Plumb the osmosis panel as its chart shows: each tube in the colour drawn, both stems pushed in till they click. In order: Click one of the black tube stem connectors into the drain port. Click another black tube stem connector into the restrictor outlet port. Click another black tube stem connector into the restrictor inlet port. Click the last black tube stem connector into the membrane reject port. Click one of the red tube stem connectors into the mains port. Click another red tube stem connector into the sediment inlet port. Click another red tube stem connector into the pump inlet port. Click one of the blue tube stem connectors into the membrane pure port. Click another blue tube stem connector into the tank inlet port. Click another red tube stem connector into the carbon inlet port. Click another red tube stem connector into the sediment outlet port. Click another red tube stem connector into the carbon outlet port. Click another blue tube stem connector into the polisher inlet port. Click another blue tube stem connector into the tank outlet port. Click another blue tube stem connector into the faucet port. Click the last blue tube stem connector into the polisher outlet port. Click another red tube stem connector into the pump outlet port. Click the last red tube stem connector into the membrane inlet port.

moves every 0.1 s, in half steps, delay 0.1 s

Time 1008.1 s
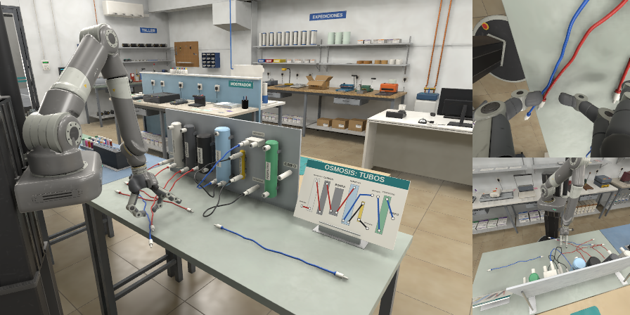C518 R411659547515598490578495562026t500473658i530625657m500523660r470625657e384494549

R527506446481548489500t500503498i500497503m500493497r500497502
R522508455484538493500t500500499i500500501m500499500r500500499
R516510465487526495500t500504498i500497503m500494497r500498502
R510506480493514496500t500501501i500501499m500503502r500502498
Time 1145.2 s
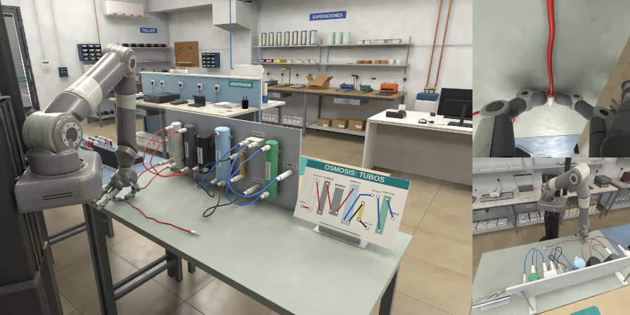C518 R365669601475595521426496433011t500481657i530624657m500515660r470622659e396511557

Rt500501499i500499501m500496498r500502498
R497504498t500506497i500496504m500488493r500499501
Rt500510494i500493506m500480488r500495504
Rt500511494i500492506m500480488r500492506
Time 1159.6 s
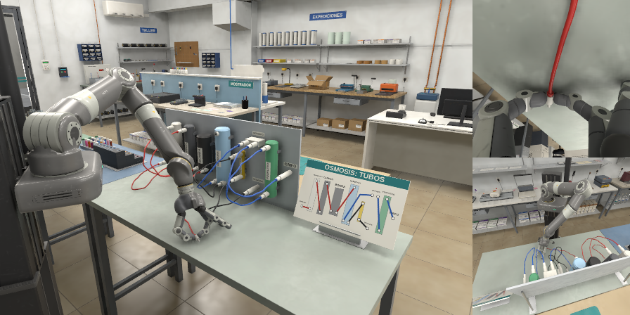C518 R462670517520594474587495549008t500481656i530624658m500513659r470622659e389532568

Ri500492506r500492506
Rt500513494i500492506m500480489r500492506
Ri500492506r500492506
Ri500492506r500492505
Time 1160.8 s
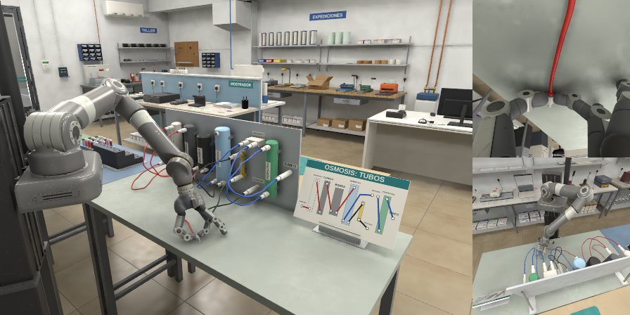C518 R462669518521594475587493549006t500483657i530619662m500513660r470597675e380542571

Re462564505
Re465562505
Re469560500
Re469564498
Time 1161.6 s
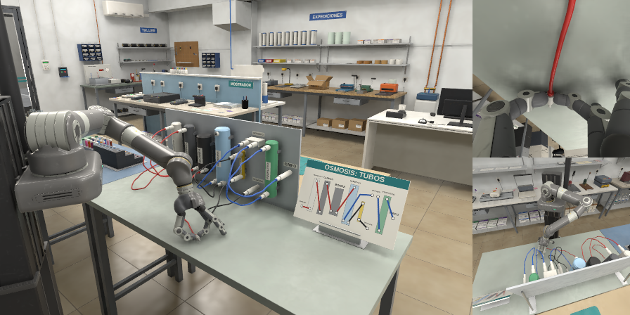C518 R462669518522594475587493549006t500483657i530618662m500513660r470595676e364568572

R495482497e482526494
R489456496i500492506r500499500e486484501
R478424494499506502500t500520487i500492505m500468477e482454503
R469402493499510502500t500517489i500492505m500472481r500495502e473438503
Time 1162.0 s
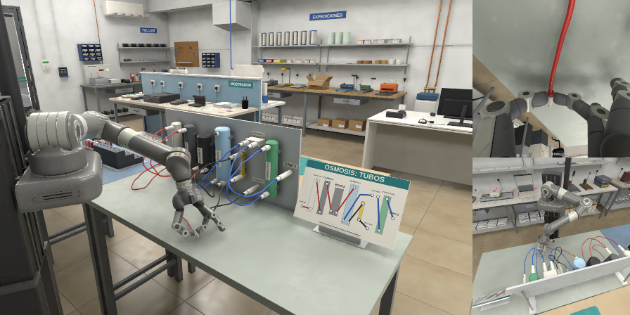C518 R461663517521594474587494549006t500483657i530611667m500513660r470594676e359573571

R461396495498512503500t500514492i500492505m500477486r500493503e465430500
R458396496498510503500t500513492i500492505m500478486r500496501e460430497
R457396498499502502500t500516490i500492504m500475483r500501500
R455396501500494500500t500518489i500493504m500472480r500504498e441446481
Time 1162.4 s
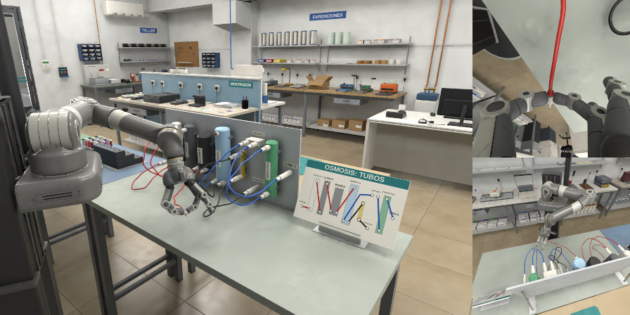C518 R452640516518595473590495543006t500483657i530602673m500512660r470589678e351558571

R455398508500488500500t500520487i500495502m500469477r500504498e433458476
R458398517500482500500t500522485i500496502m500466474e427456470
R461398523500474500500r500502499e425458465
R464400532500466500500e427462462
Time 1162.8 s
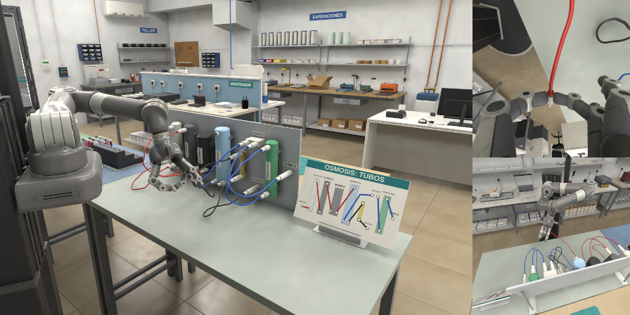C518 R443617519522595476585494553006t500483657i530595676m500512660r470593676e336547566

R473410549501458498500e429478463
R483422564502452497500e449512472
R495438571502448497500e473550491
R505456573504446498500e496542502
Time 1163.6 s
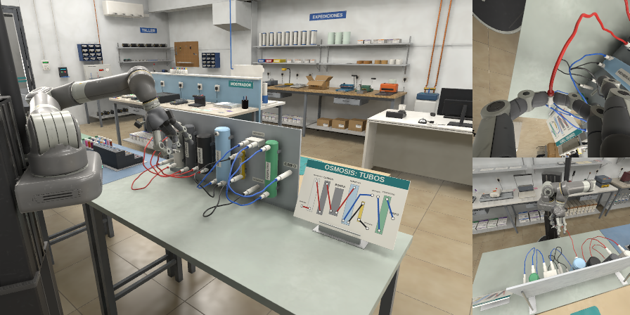C518 R440593544534594501532488594006t500483657i530594677m500512660r470594676e321547558

R524494561507446500500e530468513
R525496559509446501500e537464515
R525498559509446501500e546462516
R528500559509448501500e553464517
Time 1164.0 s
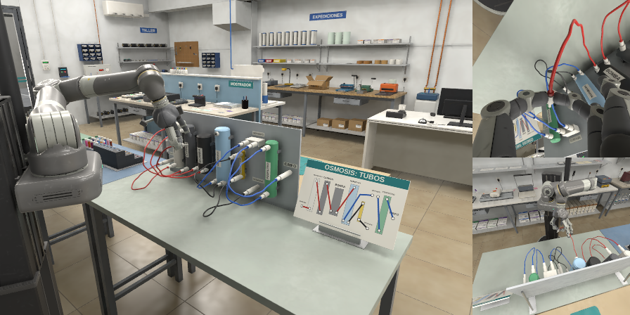C518 R446591560529593521486483598006t500483657i530594677m500512660r470594676e328541561

R531500561508448502500e563464519
R533502562508446502500e571452514
R536504565508446502500
R541504571505450503500
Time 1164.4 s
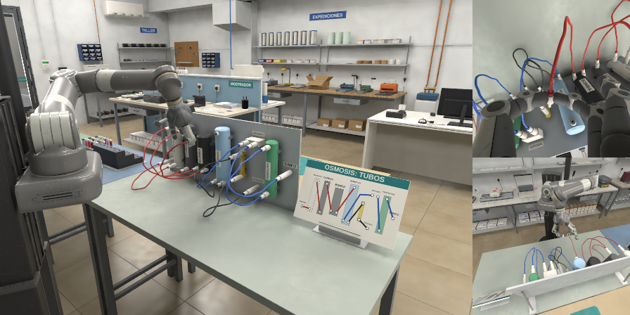C518 R452592574516592535449478583006t500483657i530594677m500512660r470594676e341532565

R547506581505458503500
R552508589505468503500e583494512
R553506583503482502500e572508512
R550506572502492501500
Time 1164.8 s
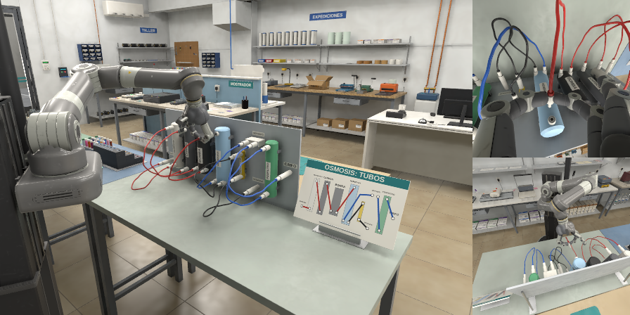C518 R463593593503592540427474564006t500483657i530594677m500512660r470594676e360527567

R537504552
R524502530
R511500513
Rt500520486i500499500m500468476
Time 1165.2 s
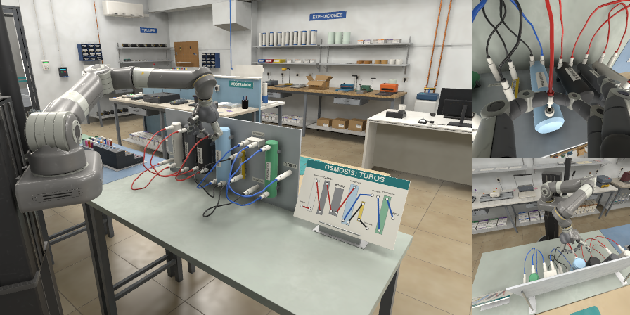C518 R470594603501592540426474562006t500483657i530594677m500512660r470594676e370528569

Rt500517489i500497501m500473481r500496502
Rt500514491i500494502m500477485r500493503
R500500500t500511494m500482490
R504500505497500501500t500510494i500499500m500483490r500499500
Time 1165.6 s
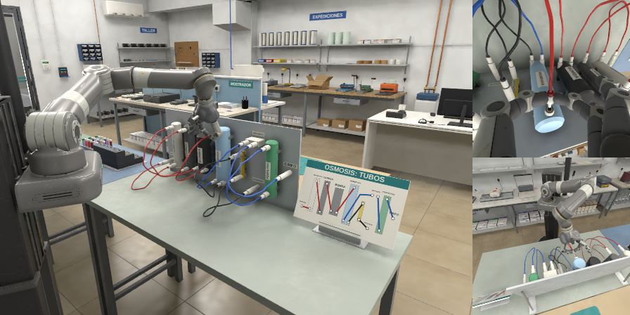C518 R470594603502591541426474562006t500483657i530590678m500512660r470589678e370528569

R507500509496498502500i500503499r500503499
R508500510r500505498
R509498508499500502500i500503499
R506498506
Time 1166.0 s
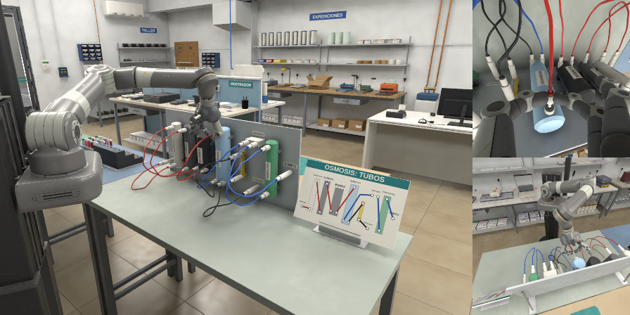C518 R472594605500592539426474562006t500483658i530592677m500512661r470591677e373528569

R506500506
R505500508i500502499r500502499
R506500506
R506500506t500512493m500481488
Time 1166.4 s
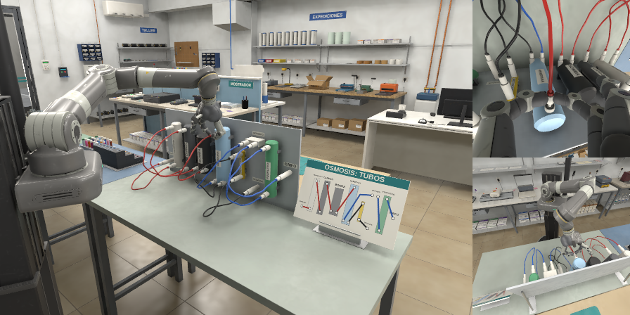C518 R473594606500592538426474562006t500483657i530593677m500512661r470593677e374528569

R508500510t500514492m500478486
R509500512t500516490m500475483
R509498512t500518489m500472480
R506500506t500520487m500469477
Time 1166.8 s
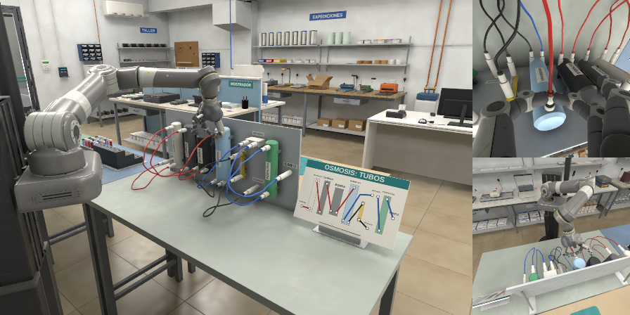C518 R474594607500592538426474562006t500483657i530594676m500512660r470594676e375529569

Rt500522485m500466474
hold
hold
R508498510
R512498514
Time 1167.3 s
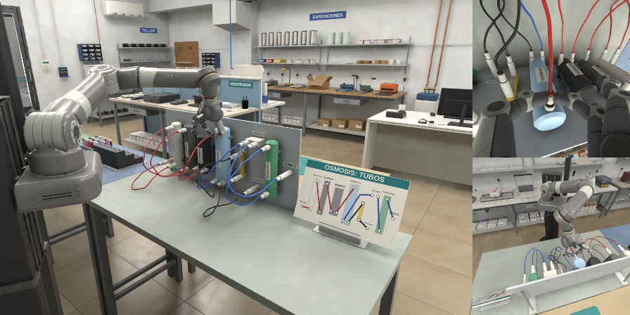C518 R474594607500592538426474562006t500483657i530594676m500512660r470594676e376529568

R515498518
R517498522
R517500522
R513500517e511510502
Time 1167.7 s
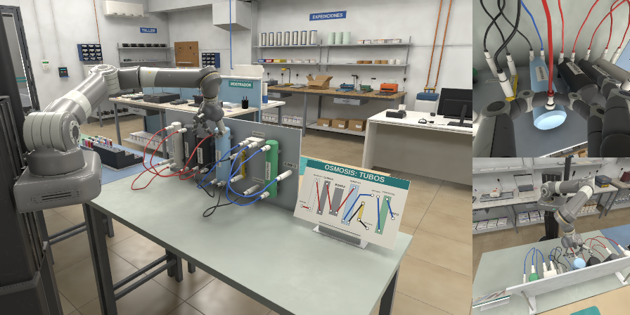C518 R475593608500592538426474562006t500483657i530594676m500513661r470594676e377529568

R513498517
hold
hold
R511500513
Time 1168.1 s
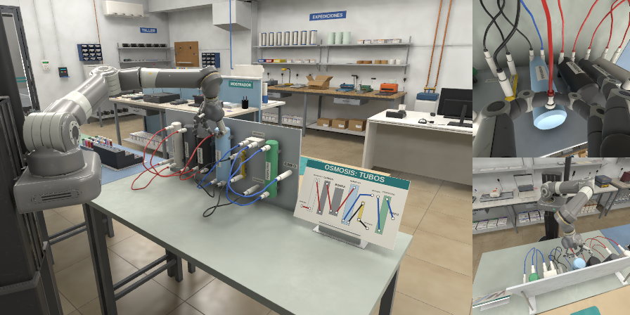C518 R475594609500593538426474562006t500483657i530594676m500513661r470594676e378530569

R507500509
R504500505
R501500503
R498500499
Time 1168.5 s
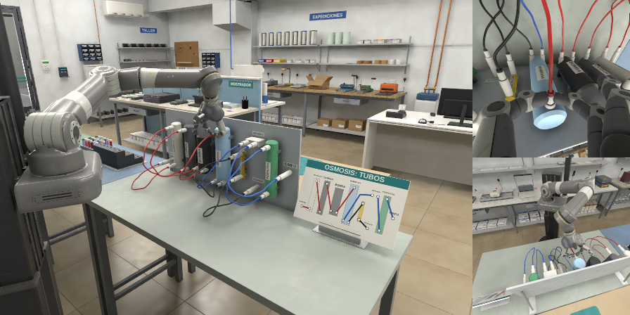C518 R475594609500592538426474562006t500483657i530594676m500513661r470594676e377530569

R498500496
Rt500520487m500467475
Rt500517489i500498501m500472479r500498501
Rt500518488i500499500m500470477r500499501
Rt500520487m500467475
Rt500516490i500501500m500473481r500501500
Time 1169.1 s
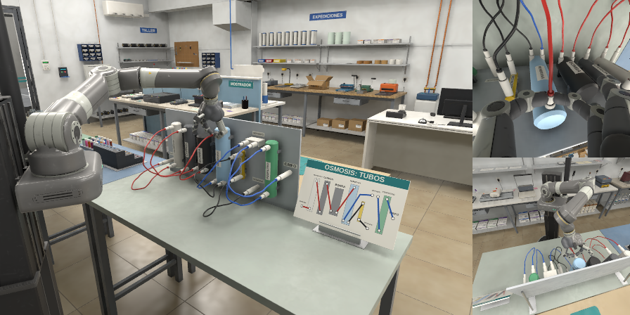C518 R475594608500592539426474562006t500483657i530593677m500513661r470593677e376529569

R499500497t500506497i500501500m500490495
R500500500t500499500m500501500r500500499
Rt500498500m500502500r500499500
R499500497t500496500m500503500
R487492483t500496500m500503500
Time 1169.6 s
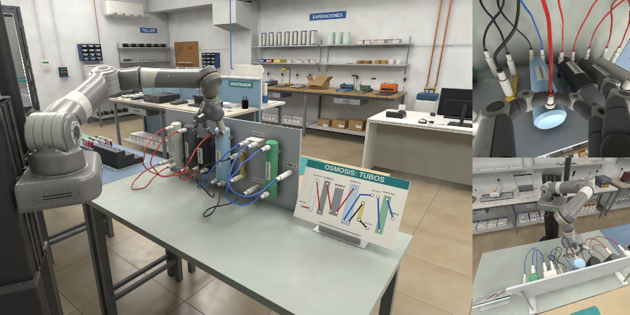C518 R475593608500592539426474562009t500482658i530594677m500514661r470593677e377529569

R473482463t500488500i500515492m500513499r500514493
R457470439t500486500i500517491m500517499r500521489
R441464423499500497500t500489500i500517490m500513499r500517490e433476491
R433464416499500497500i500516489r500516489e426480488
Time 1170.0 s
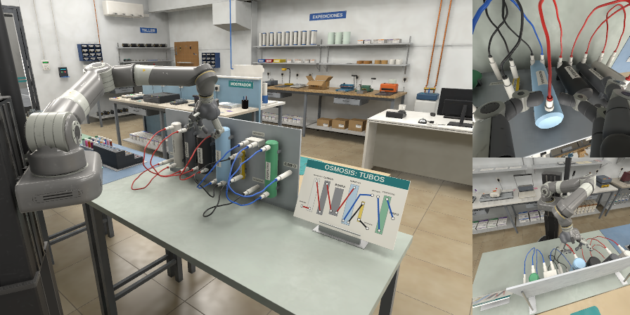C518 R469590601500592539426474562030t500472658i530605671m500525660r470605671e370525567

R428466418499500497500i500514490r500513490e426480484
R427468415501500498500i500510492e426478479
R427468415r500505496e433478476
R429468416i500503497e438476475
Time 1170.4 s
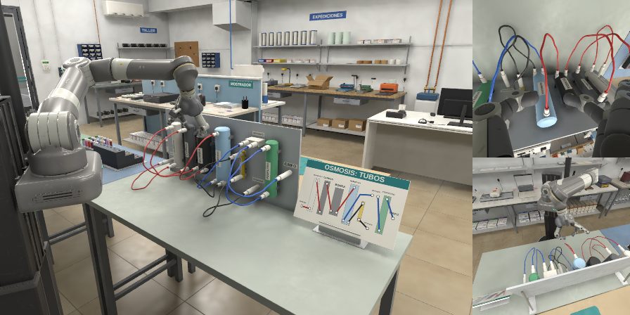C518 R454582582504592540426476562042t500466657i530622659m500532660r470622659e353521564

R430470419501500503500r500501499e444478473
R432478422
R440488432r500501499
R460504453
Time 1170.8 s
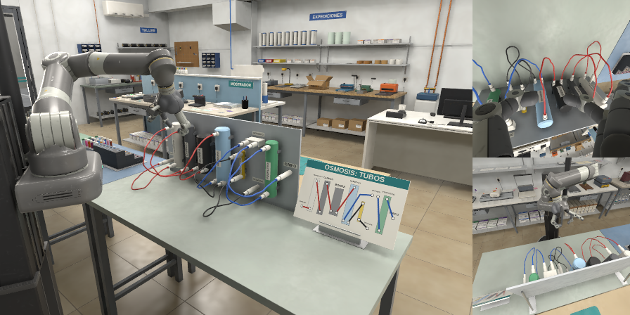C518 R438576564503591542426474562042t500466658i530622660m500532660r470624658e340517558

R479516476
R493514491
hold
hold
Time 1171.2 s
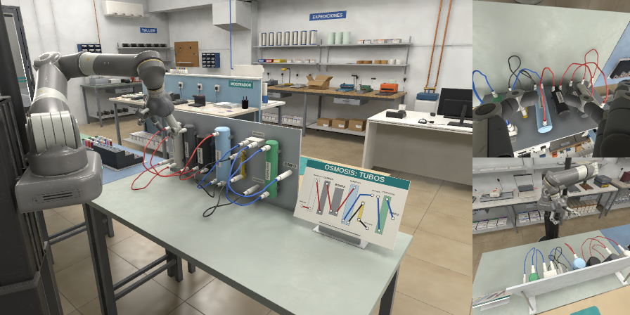C518 R432578558503591541426474562042t500466658i530622660m500532660r470625657e335517556

hold
hold
hold
hold
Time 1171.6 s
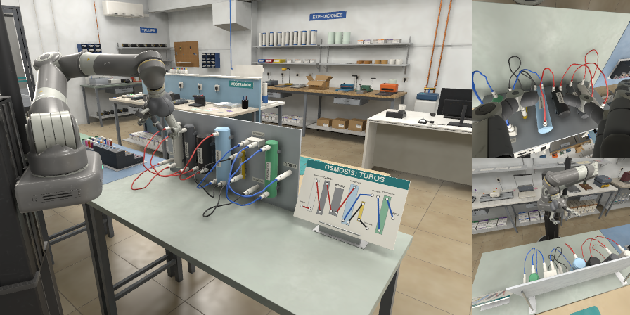C518 R432578558503591541426474562042t500466658i530622660m500532660r470625657e336517557

hold
hold
hold
hold
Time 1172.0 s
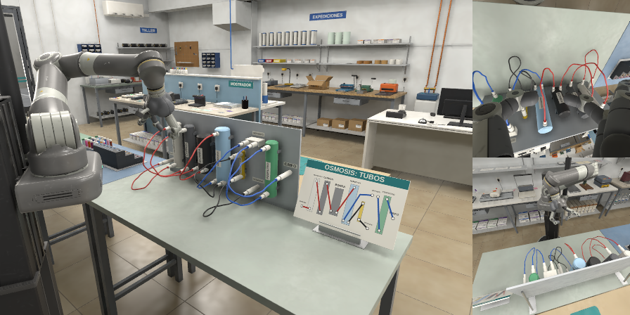C518 R432578558503591541426474562042t500466658i530622660m500532660r470625657e336517557

hold
hold
hold
hold
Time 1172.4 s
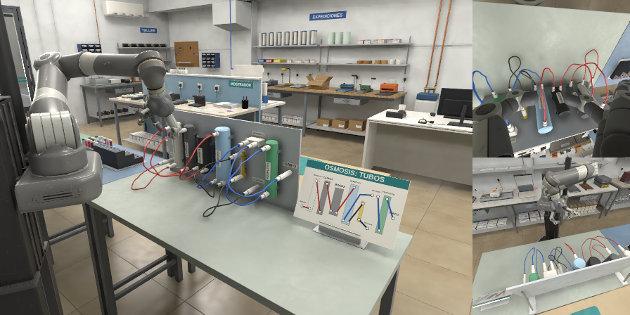C518 R432578558503591541426474562042t500466658i530622660m500532660r470625657e336517557

done
